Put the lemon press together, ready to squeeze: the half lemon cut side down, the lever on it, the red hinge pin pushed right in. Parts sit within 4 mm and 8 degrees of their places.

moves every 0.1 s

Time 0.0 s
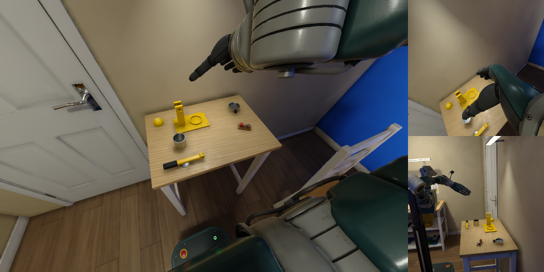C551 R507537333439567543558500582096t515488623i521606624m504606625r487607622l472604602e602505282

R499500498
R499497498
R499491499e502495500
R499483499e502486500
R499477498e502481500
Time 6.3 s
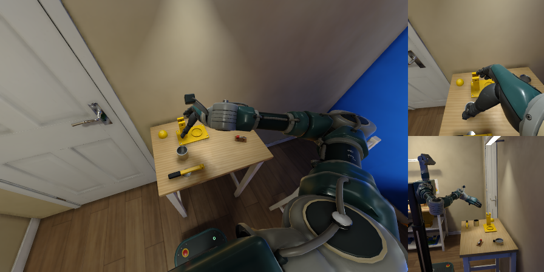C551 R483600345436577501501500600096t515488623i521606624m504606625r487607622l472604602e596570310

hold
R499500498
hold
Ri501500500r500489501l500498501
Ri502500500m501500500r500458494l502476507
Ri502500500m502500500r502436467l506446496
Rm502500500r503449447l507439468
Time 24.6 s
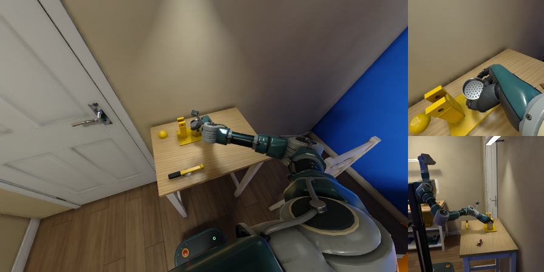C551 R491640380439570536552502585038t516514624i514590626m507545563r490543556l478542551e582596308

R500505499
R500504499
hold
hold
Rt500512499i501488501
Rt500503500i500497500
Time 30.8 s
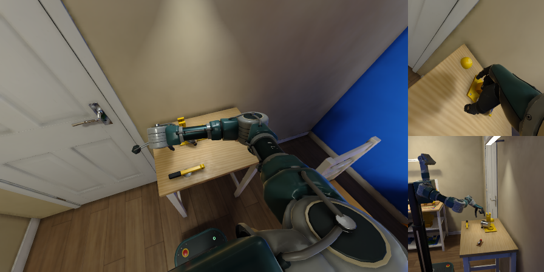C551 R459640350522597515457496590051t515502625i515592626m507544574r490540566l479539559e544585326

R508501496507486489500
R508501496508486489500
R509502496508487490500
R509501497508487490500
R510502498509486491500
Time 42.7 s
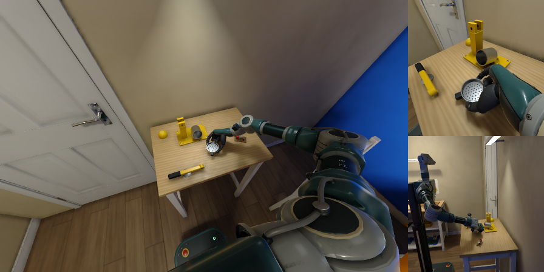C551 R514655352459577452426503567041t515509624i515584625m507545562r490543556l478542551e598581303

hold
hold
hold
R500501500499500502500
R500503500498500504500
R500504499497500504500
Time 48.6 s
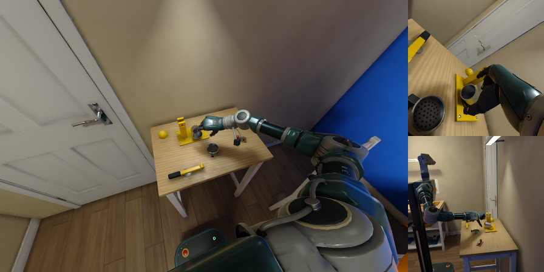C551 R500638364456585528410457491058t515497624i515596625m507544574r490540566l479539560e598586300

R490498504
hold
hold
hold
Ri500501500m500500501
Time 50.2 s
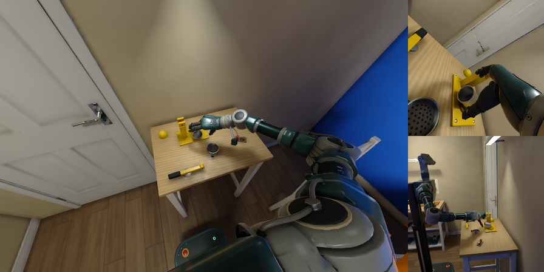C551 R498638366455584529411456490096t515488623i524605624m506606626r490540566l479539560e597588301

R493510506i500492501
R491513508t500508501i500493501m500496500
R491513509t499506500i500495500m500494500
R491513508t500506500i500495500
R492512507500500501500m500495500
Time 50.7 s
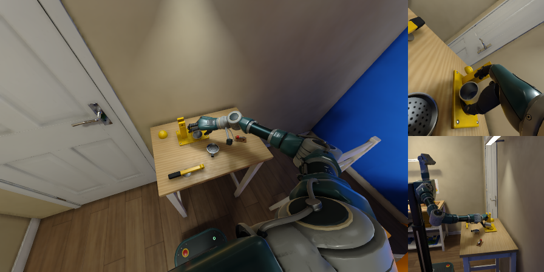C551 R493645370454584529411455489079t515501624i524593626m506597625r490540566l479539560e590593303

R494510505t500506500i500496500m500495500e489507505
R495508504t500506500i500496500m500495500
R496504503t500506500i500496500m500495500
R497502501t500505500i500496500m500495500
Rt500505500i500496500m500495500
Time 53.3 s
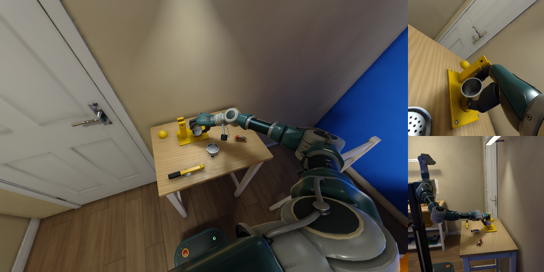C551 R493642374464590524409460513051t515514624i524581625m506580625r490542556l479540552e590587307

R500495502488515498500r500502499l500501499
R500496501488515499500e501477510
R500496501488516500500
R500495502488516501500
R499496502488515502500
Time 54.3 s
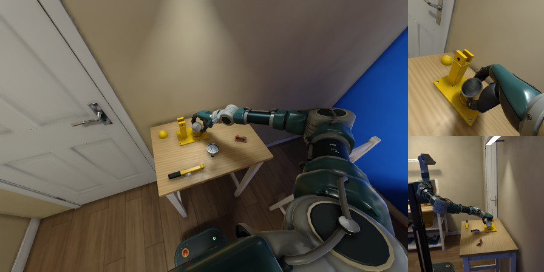C551 R494640377465594502436475572051t515514624i524581625m506580625r490543556l478541551e590571314

R499499501490516506500
R499499501491516507500
R499499501491516507500
R500499501492515508500
R500500501493515509500
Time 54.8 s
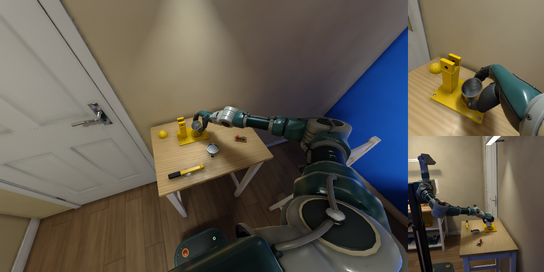C551 R494640378454589498462482591051t515514624i524581625m506580625r490543556l478541551e591578311

R500501501493516509500
R499501500493516509500
R499501500494516510500
R499501500495516510500
R499501500496516510500
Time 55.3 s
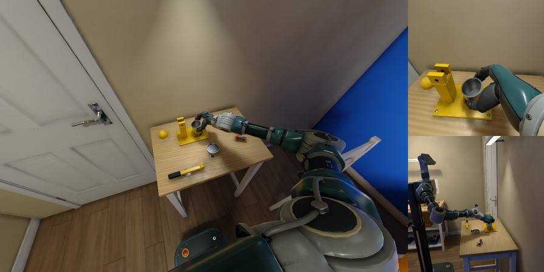C551 R493641379439579504493489599051t515514624i524581625m506580625r490543556l478541551e591588306

R499502500497516510500
R499503499497516511500
R498503499497516511500
R498503499498515510500
R499504500499514509500
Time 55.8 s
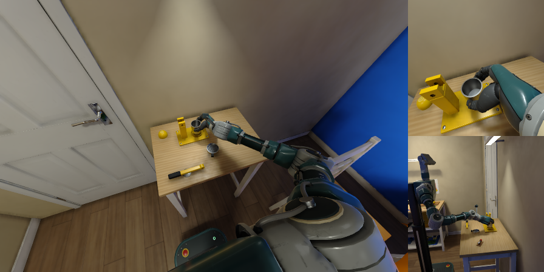C551 R492642380429567519522496597051t515514624i524581625m506580625r490543556l478541551e588601298

R499506500500510507500
R498506500500506504500t503518497i500491499m499492498l500501500
R498505500
R499502499501501500500
hold
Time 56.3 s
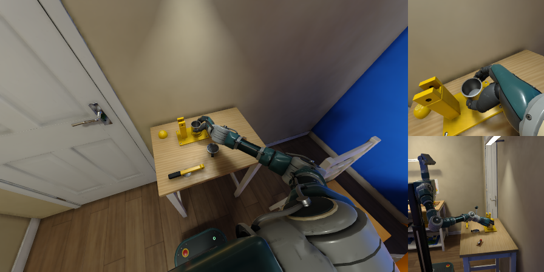C551 R492645381427564526531497595051t516514624i524581625m506580625r490543556l478542551e585608294

R499499498
R499499499
hold
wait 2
R500499499499500500500
R501501499499501500500t501518497
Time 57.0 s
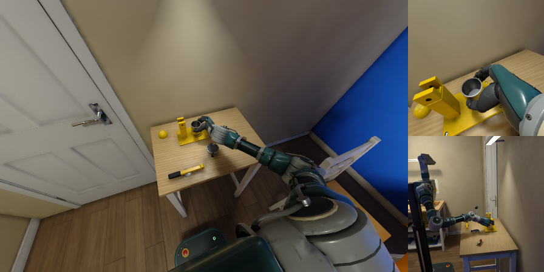C551 R492645381427564525531497595051t516514624i524581625m506580625r490543556l478542551e585608295

R501503499499501499500
R500504498
R499504499
R499505498
R500505498
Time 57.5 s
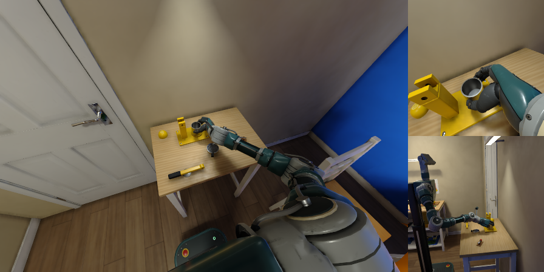C551 R492647381428564525531498595051t516514624i524580625m506579625r490543556l478542551e584609294

R500506498
R499505499
hold
R498499500t500519497
hold
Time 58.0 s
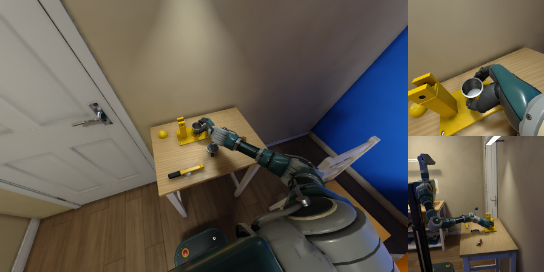C551 R492648382428564525531498595051t516513624i524580625m505579625r490543556l478542551e584609294

hold
hold
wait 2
R498500499500500499500
R498499499499500497500
R498499499499500497500
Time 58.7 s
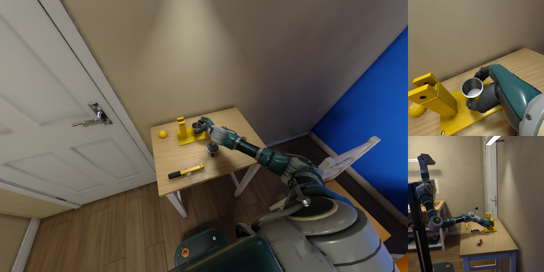C551 R492647381429566525531498595051t515513624i524580625m505579625r490543556l478542551e584609295

R498501499499500498500
R499503499
R499505499
R499506499
Rt500519497m501494499
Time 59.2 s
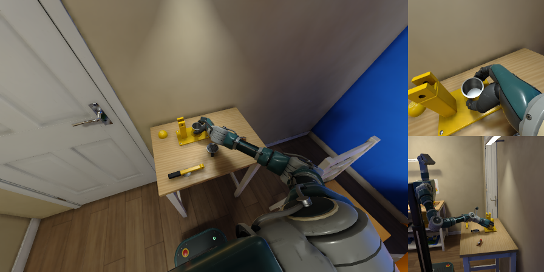C551 R492648382430567525531498595051t516513624i525580625m505579625r490543556l478542551e583609296

R498504500
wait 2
R498502500499500498500
R497501500498500496500
R497500500498500496500
R497499500498500497500
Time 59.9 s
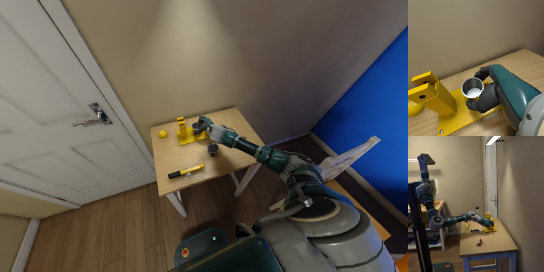C551 R492648382432569523531498595051t515513624i525580625m506579625r490543556l478542551e583608297

R498500500
hold
R499501499500500499500
hold
hold
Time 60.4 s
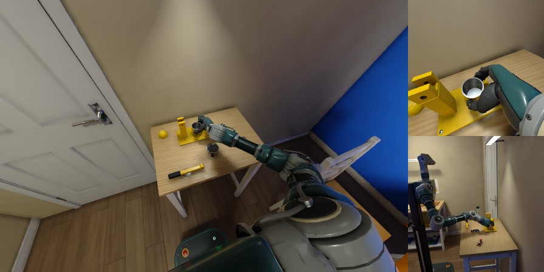C551 R492648381434571522531499595051t515513624i525580625m506580625r490543556l478542551e583607298

R499499499
R499498499
R500498499
R500498498
R500498498t503519497i498492499m500492499
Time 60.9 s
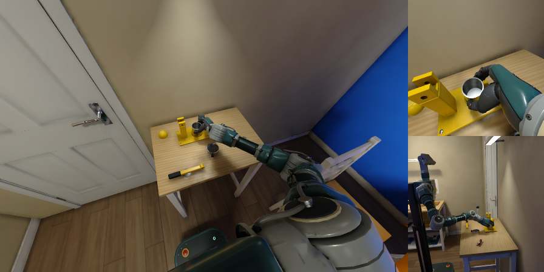C551 R492647381434572522531499595051t514514624i525580625m506580625r490543556l478542551e583607297

hold
hold
hold
hold
R500501499
R500503499
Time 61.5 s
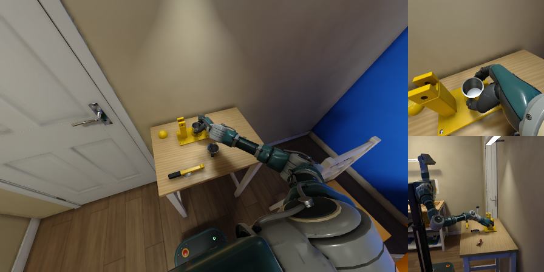C551 R492647381434571522531499595051t515514624i524580625m506580625r490543556l478542551e584607297

R500504499
hold
R500501498
hold
hold
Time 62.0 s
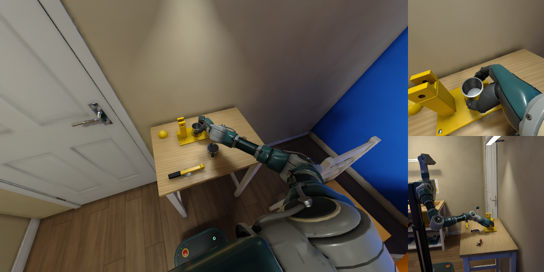C551 R492649381434571522531499595051t516514624i524581625m506580625r490543556l478542551e583607297

hold
R499501499t500509499i499495499m500496499
Rt499500500i499500500m500499500
Rt500499500i500501500m500501500
Rt500499500i500502500m500502500
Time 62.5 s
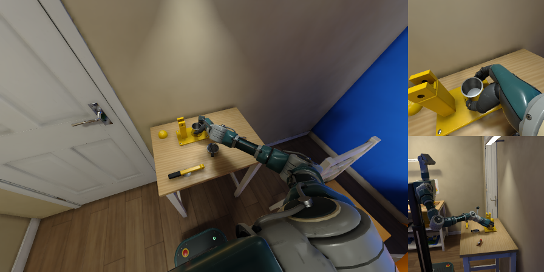C551 R492649381434571522531499595055t516512624i524582625m506581625r490543556l478542551e583607297

Rt500499500i500502500m500503500
Rt500498500i500503500m500503500
Rt500491500i500508500m500508500r500498504l501498503
Rt499491500i500508500m500508500r500499503l500499503
Rr500498507l500499503
Rr500500504l501497503
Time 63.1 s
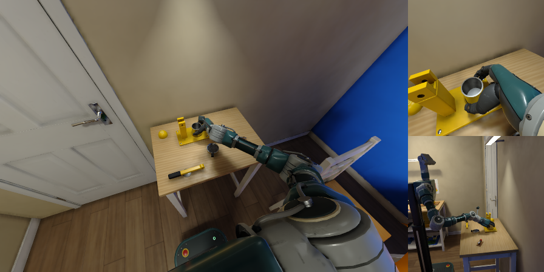C551 R492649381434571522531499595073t515503624i524591625m506590625r490542560l478541554e583607297

R500498498r500500504l501498505
R505490496r500500502
R511483492500501500500r500500502
R518481486500504500500l500500501
R521485479500508499500r500499501l500500501e520491489
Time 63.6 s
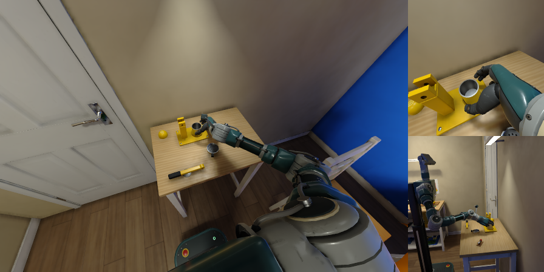C551 R497644378434571524533499594074t515502624i524591625m506591625r490541564l478539559e588605295

R521491473499513499500r500499501
R519498469499516499500
R518502468499518498500r500499501
R516504469499519498500
R515506470498519499500r500500501e498513484
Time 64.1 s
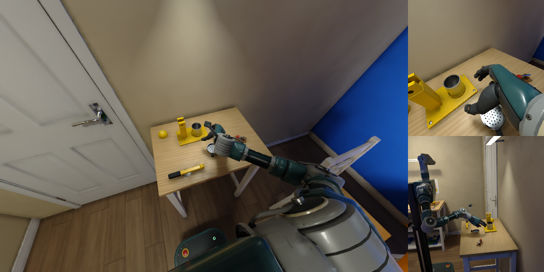C551 R507642366444573538556500583074t515502624i524591625m506591625r490540566l478539559e593608286

R516508469498519499500e497513485
R517510467499518499500e498512482
R516512467499516499500e499511481
R513511473499511499500
R509509481
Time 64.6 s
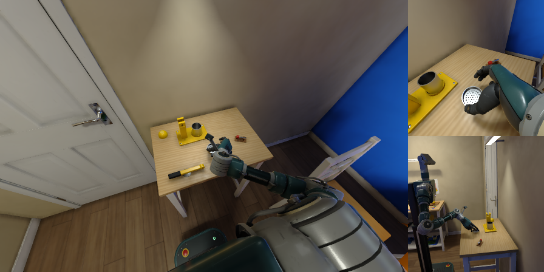C551 R517647349459575552579501561074t515502624i524591625m506591625r490540566l478539559e592613277

R505506489500502499500
R502504494
R500502496
hold
hold
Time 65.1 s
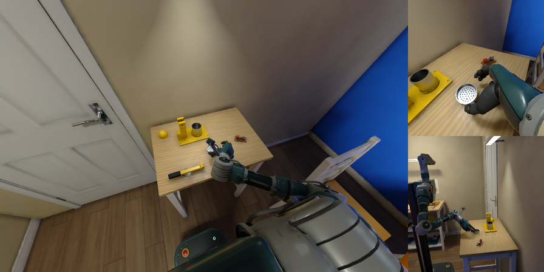C551 R519649346461576552580500560074t515502624i524591625m506591625r490540566l478539559e593613275

hold
Rm500499500
Rt500497501i498504501m499488498
Rt500492500i495510500m498468484
Rt500488499i493512499m499456461
Rt500489498i493509498m501468455
Rm501485468
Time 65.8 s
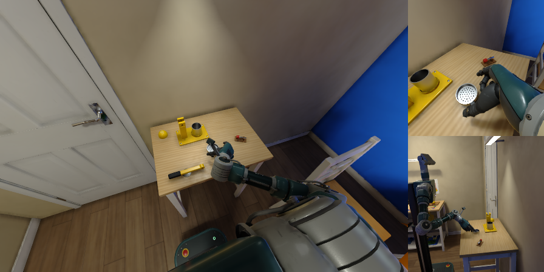C551 R519649346461576552580500560070t515490624i517604624m505546589r490540566l478539559e593613275

hold
Rm500499495
hold
R498503501t500510502i500495502
R495509505499500501500
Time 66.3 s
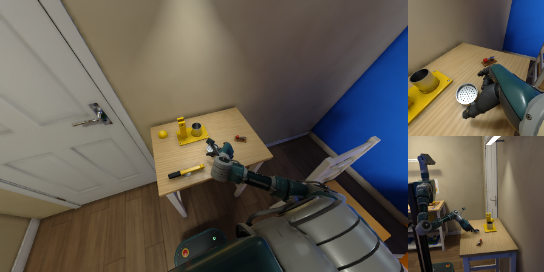C551 R519650347461576552580500560070t515489623i515604624m506544574r490540566l478539559e593614275

R492514508t500509501
R492516508t500505500i500495500
R493514507t500504500
R496509505500501500500t500505500i500496500
R497504502t500505500i500495500
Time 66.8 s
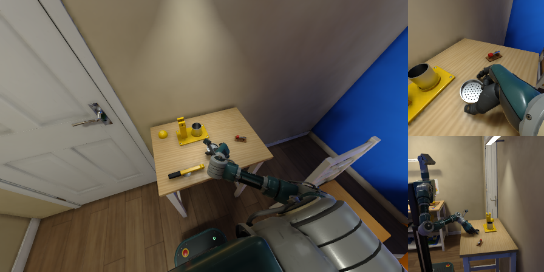C551 R515657351461576552581502559053t515502625i515596625m506544574r490540566l478539559e588617275

R499501499t500504500i500494500
Rt500505500
Rt500504500i500495500
Rt500504500i500495500
Rt500504500i500495500
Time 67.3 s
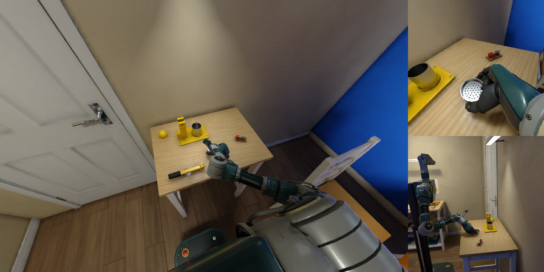C551 R515657351461576552581502559042t515508624i515587625m506544574r490540566l478539559e588618275

Rt500504500i500495500
Rt500503500i500496500
Rt501511500i501488500m500500498r500500498l501501498
Rt501520498i501480498m501500497r500500497
Rt501522498i502478498m501500497l501501497
Rt501523497i502478497m500500497r500500497
Rt501523497i502477497m500500497r500500497l500500498
Rm500500497r500500497l500500498
Rm500500497r500500497l500500498
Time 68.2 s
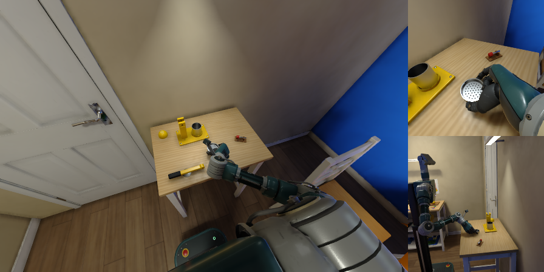C551 R515657351461576552581502559040t515510624i515585625m506544568r490540561l479540555e588618275

hold
Rt502523497m500500497r500501497l500501498
R499496499
R498488500m500500497r500501498l500501498e502496506
R495479505500499500500e501494511
R491471511500497500500m500501498r499501498l500501498e499493516
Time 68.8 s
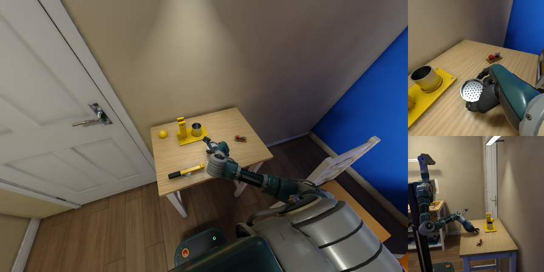C551 R515654351461576552581502559040t515510624i515585625m506544564r490541558l478541552e588617278

R485466519500493500500
R480464526500487500500
R477468531500483500500
R475476534500482500500
R473485535500483500500e491488526
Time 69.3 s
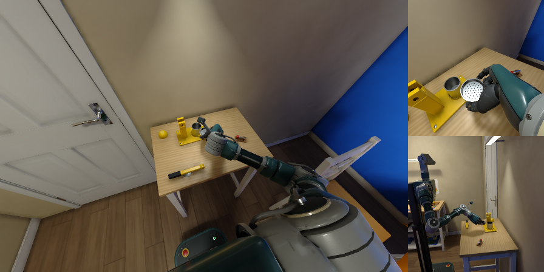C551 R504637366450576541565502576040t515510624i515585625m506545563r490542556l478542551e585612290

R472494536500485500500e486491525
R475500532501489501500e484495520
R482503522500494501500
R489503511500497500500
R494502505
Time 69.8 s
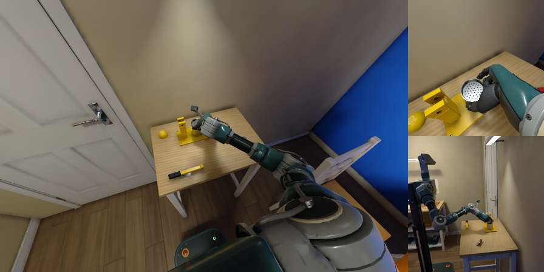C551 R493637379443576532551502586040t515510624i515585625m506545563r490542556l478542551e578609299

R496502502
hold
hold
hold
R500500499500501500500
R500501500500502501500
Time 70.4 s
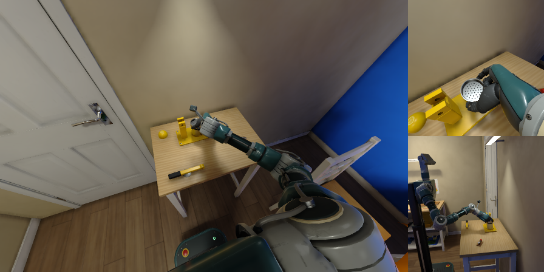C551 R492638381443576532551502586040t515510624i515585625m506545563r490542556l478542551e577610299

R500502500500503501500
R500503499
R499503498
R499503498
R499504499
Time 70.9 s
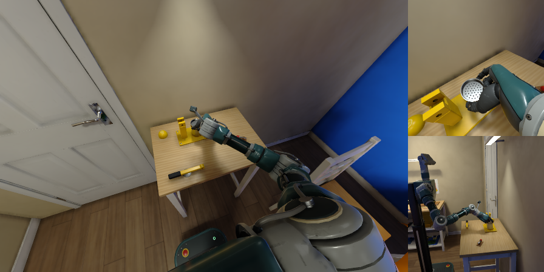C551 R492639381444576533553503585040t515510624i515585625m506545563r490542556l478542551e576611298

R499504499
R499504499
R500504499
R500503499
hold
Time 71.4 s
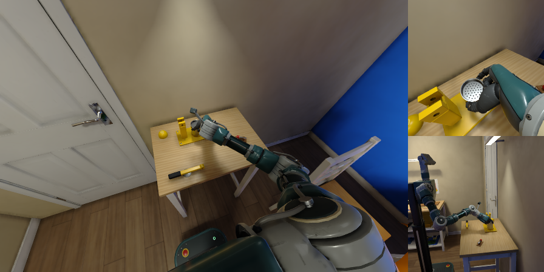C551 R492641381443576533553502585040t515510624i515585625m506545563r490542556l478542551e575612298

hold
Rt501513499i501487499r500501500
Rt500501500i500499500r500501500
Rt500499500i500501500r500499500
Rt500499500i500502500r500499500
Rt500499500i500502500
Rt500498500i500502500
Rt500492500i500507500m500499504r500500503l500500502
Rt499490500i499509500m500499506r500499503l500499503
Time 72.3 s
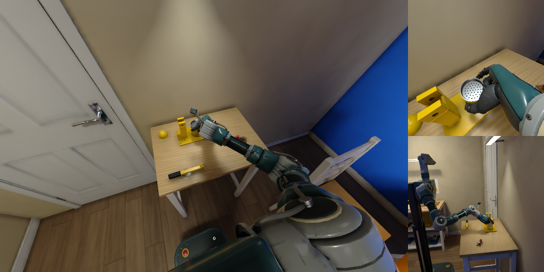C551 R492642381444576533553503585050t515503625i516592625m506544565r490541557l478542551e575612298

Rt500492500m500500506r500499507l501498506
Rt500497500m500500506l501499503
Rm500500505r500500503l501497504
Rm500500504r500500502l501499503
R499498498r500500502
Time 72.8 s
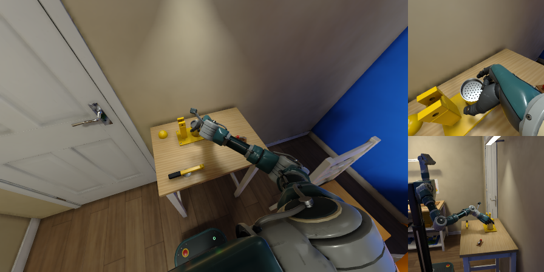C551 R492642381444576533553503585058t515497624i515597625m506544573r490540564l479539558e575612298

R499490493m500500501r500500502
R498481487m500500501r500500502l500500501
R494477475500501500500l500500501
R486479463500503500500e498504497
R477485455501505501500e488511496
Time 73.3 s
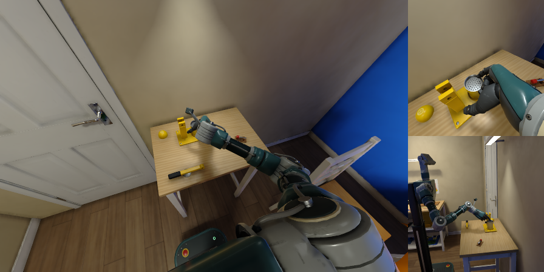C551 R488632369444575535555502583058t515497624i515597625m506544574r490540566l479539559e576612297

R470491453501506501500
R463498456501507501500
R458503461501507501500
R453508469501508501500e449519494
R452512479502508500500e448514496
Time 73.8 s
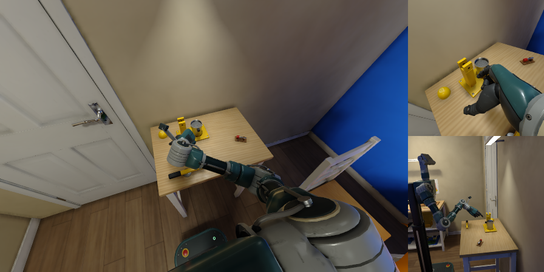C551 R468633351448573544566502575058t515497624i515597625m506544574r490540566l479539559e557623294

R454516493502507500500e450509497
R458519505501507501500e454504498
R463520520501507501500e458498503
R468522531501506501500e461494506
R476521538501505501500e467490509
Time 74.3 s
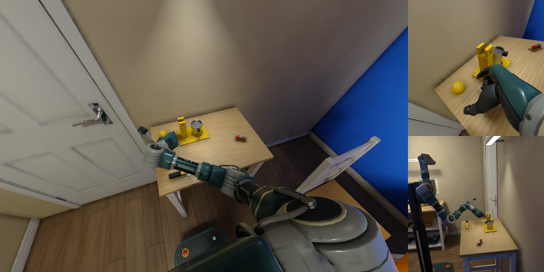C551 R449644360453572551574501567058t515497624i515597625m506544574r490540566l479539559e533624294

R484518539501504501500e474488510
R491513531501503500500e482490509
R496509520
R499504511
R500501506
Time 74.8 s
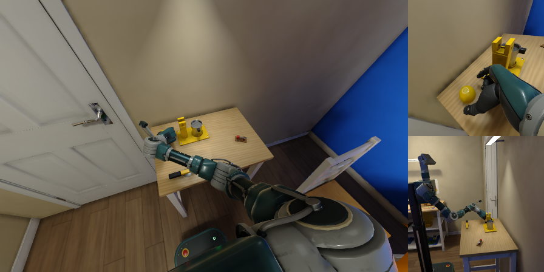C551 R445649372455571554577500564058t515497624i515597625m506544574r490540566l479539559e524620297

R500500502
hold
R500500499
hold
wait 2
R496507503t500505500i500495500
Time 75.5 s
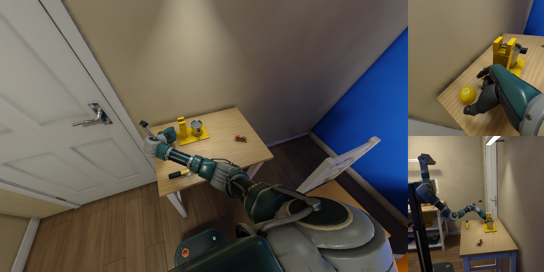C551 R445649373455571554577500564058t515497624i515597625m506544574r490540566l479539559e524620298

R492514507
R490516509i501495500
R491514509501500500500t500504500i501495500
R493510506t500504500i500495500
R496506503t500504500i500495500
